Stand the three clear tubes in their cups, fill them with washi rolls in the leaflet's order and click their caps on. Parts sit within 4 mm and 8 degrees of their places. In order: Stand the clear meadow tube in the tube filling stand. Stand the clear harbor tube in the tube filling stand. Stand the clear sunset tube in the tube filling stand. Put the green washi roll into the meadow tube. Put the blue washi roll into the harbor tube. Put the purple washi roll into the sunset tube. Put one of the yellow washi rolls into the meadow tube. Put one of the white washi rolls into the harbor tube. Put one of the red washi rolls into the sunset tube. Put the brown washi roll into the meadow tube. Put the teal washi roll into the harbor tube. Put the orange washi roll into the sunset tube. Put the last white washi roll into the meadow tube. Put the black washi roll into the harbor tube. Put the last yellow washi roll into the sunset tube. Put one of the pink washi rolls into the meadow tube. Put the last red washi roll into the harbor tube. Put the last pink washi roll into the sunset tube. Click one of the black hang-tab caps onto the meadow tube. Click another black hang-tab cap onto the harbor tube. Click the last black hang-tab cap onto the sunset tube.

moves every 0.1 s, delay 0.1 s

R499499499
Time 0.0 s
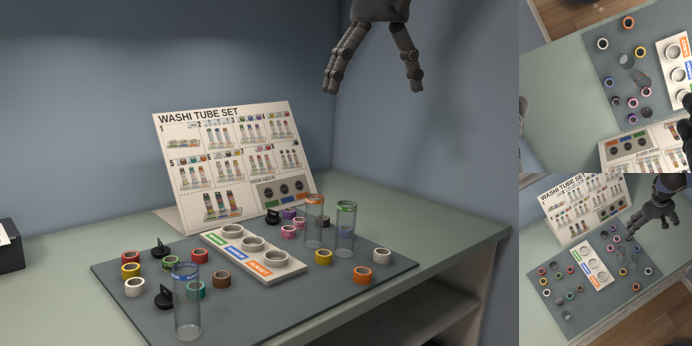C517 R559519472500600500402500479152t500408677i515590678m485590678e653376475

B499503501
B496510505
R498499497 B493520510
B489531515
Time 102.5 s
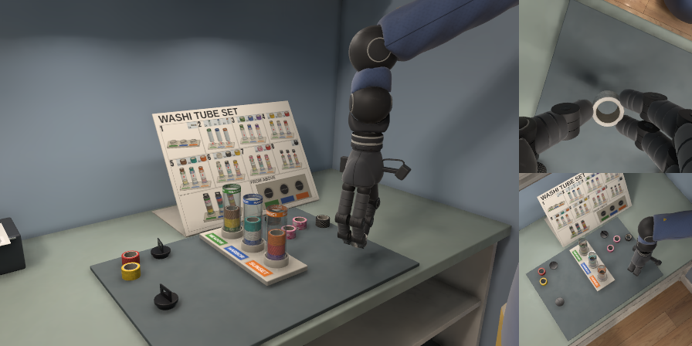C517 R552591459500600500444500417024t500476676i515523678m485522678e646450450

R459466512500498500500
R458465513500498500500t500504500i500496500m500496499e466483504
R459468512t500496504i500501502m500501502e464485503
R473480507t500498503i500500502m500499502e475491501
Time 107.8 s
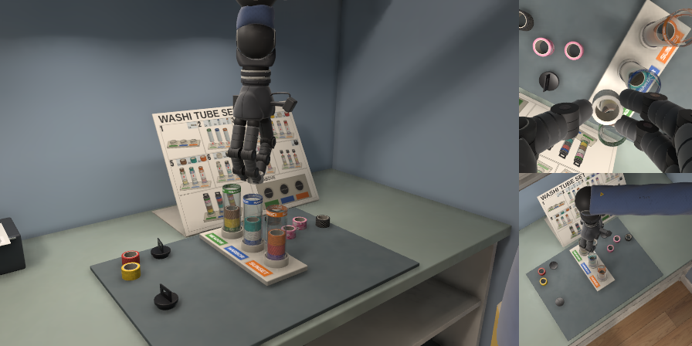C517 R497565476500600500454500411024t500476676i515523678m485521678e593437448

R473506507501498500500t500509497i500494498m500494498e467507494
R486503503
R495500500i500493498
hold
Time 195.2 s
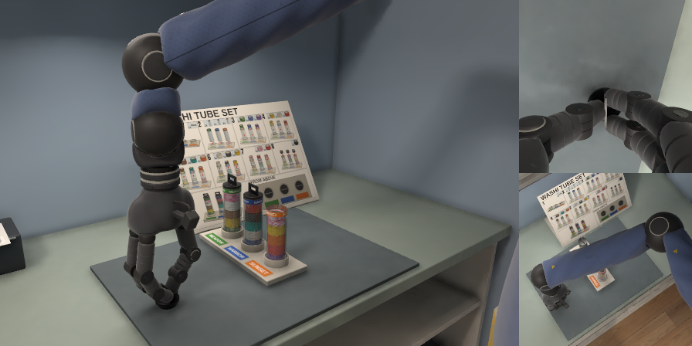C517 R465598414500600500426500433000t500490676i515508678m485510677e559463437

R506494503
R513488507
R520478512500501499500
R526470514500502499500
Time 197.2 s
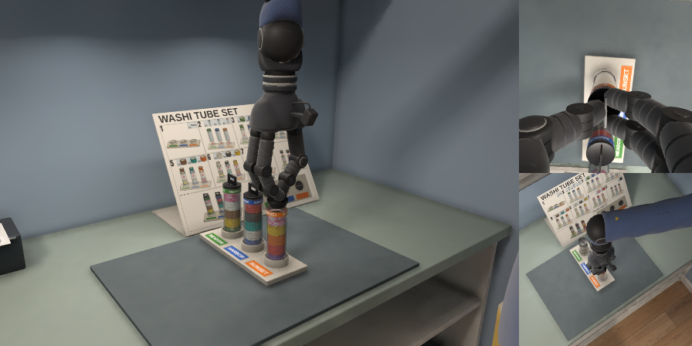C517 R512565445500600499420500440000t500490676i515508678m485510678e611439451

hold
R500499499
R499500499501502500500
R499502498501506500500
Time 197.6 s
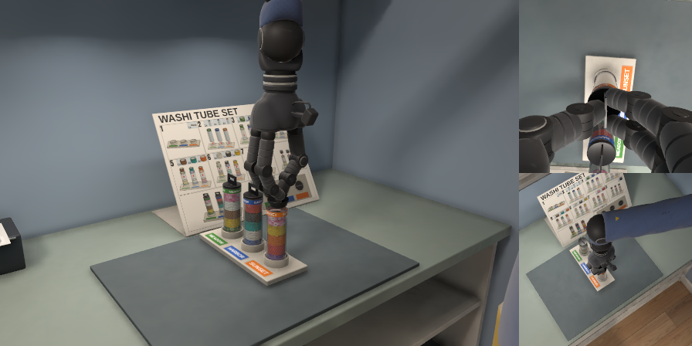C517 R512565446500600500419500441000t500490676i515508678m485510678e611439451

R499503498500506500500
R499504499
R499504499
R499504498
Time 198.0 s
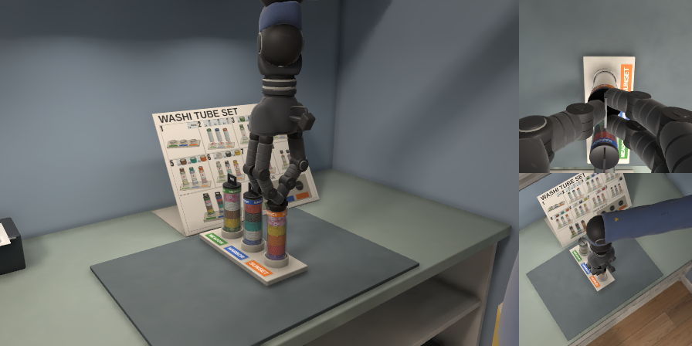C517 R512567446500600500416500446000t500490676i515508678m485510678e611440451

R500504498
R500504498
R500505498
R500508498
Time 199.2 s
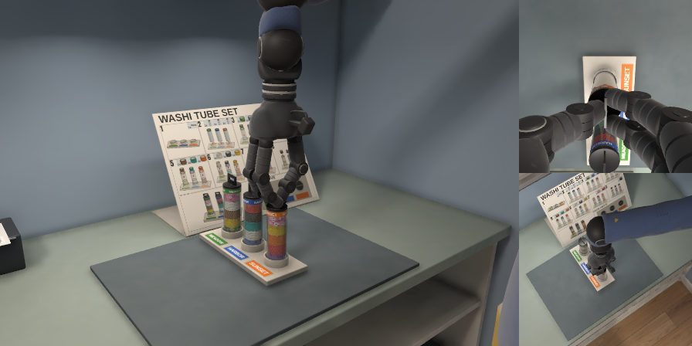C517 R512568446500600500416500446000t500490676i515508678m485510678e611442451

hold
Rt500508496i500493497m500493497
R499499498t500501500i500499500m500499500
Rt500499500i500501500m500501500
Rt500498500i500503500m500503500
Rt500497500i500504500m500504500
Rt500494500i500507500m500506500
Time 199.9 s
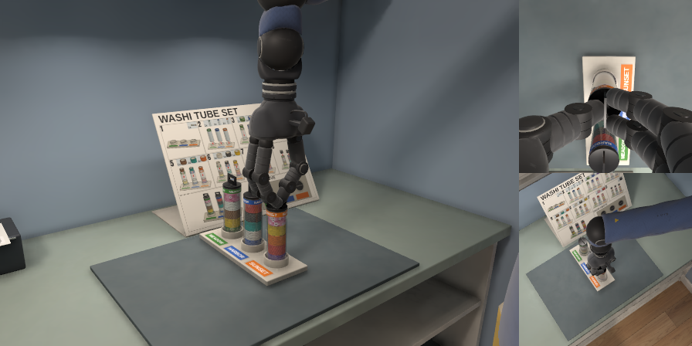C517 R512568445500600500416500446001t500488676i515511678m485512678e611442451

Rt500484500i500514500m500513500
R501498497t500473499i500521500m500520500
R505494493t500467498i500524500m500524500
R509488487t500481499i500517500m500517500
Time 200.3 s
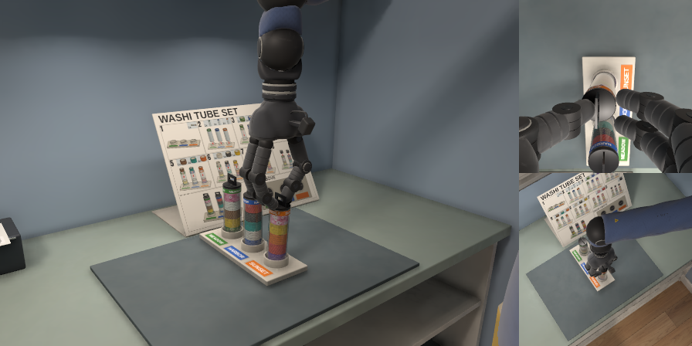C517 R512568445500600500416500446039t500466676i515528678m485528678e612442451

R515481478t500496501m500509500
R520476472t500504501e517476498
R523475469e515466496
R523475468e517473496
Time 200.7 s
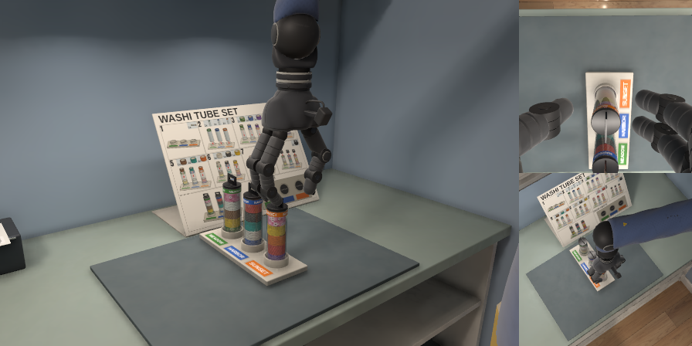C517 R520560436500600501416500446062t500456676i515540678m485541678e619432451

R523478468t500501500e520485497
R522482470e520492498
R518488476e515495498
R512494482
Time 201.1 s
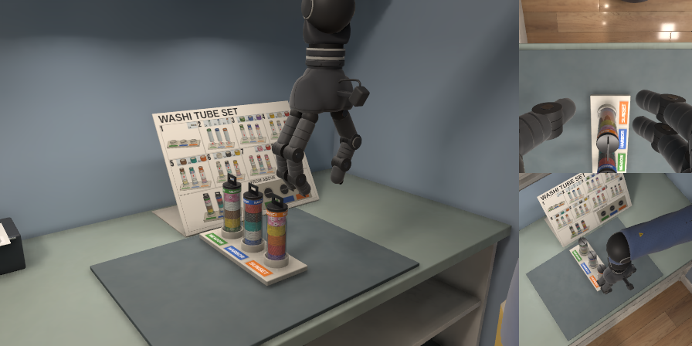C517 R529552425499600501416500446061t500457676i515541678m485541678e625427450

R505497490
R501498496
hold
hold
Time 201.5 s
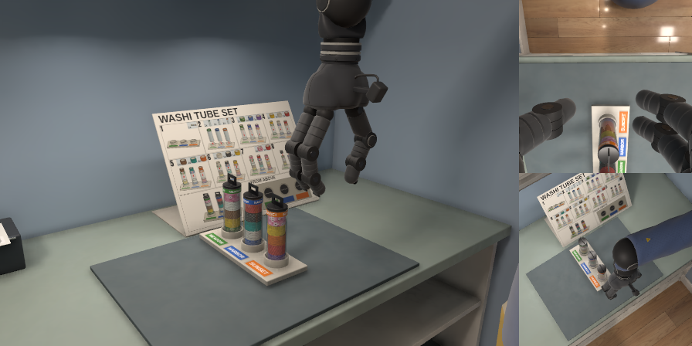C517 R532551420500600500416500446061t500458676i515541678m485541678e627426450

hold
hold
hold
hold
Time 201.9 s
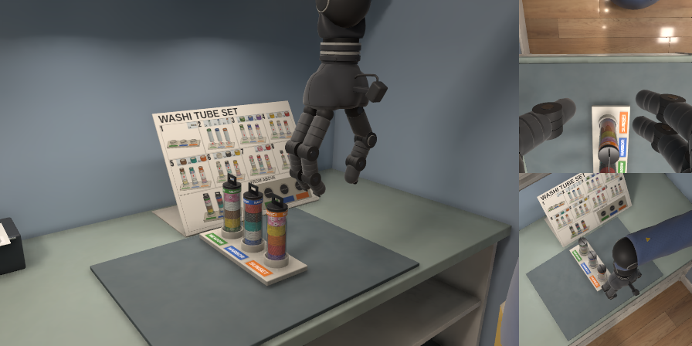C517 R533551420500600500416500446061t500458676i515541678m485541678e628426450

hold
hold
hold
hold
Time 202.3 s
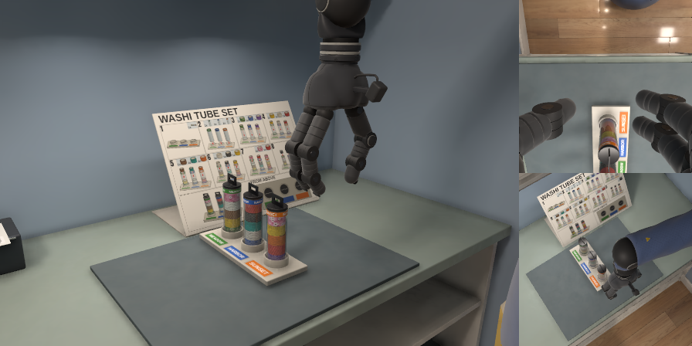C517 R532551420500600500416500446061t500458676i515541678m485541678e627426450

done
